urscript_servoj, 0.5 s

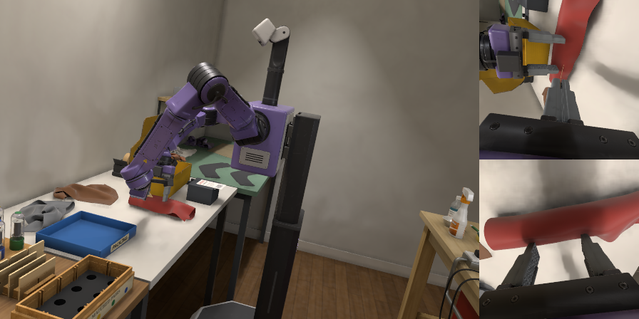R joints 87 -15 73 73 -67 -72 14, 378 224 62, -1 21 -98, -100 -6 0, 65. L joints 157 54 -32 113 44 -63 -46, 370 335 116, 22 -82 -52, -3 53 -85, 2. Torso joints 764. Base. Camera -161 1491 554, 19 -96 -22, -96 -23 17
servoj([1.5187, -0.2704, 1.2781, 1.2668, -1.1640, -1.2640, 0.2484]) # right
rq_move(79) # right
servoj([2.7334, 0.9362, -0.5653, 1.9780, 0.7685, -1.1021, -0.8052]) # left
rq_move(251) # left
set_torso([0.764])
set_base([0.000, 0.000, 0.0000])

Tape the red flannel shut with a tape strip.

servoj([1.5241, -0.2049, 1.2778, 1.3478, -1.1879, -1.2568, 0.2650]) # right
servoj([2.7305, 0.9386, -0.5629, 1.9759, 0.7675, -1.1020, -0.8049]) # left
rq_move(248) # left
set_base([0.000, 0.000, 0.0002])
